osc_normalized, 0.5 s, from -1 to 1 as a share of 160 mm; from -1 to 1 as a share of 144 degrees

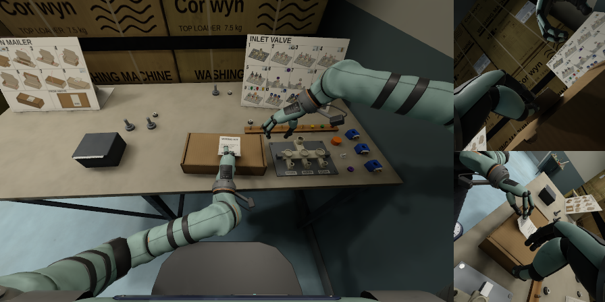R 457 -160 1029, 0 0 -100, 4 100 0, 40, tips 13 13 104, 18 66 105, 3 66 105. L 425 -9 971, 84 -2 -54, -54 1 -84, 0, tips 13 -34 103, 18 -42 105, 3 -44 104. Base. Head 0 49. Camera 109 -2 1413, 60 0 -80, 0 -100 0

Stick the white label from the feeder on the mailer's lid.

[0.167, 0.569, -0.114, 0.000, -0.001, 0.003, 0.00, 0.000, 0.000, 0.000, 0.000, 0.000, 0.000, 0.000, 0.000, 0.000, 0.001, 0.001, 0.000, 0.000, 0.000, 0.000, 1.00, 0.000, 0.000, 0.000, 0.000, 0.000, 0.000, 0.000, 0.000, 0.000, 0.000, 0.000, 0.000, 0.000, 0.000]
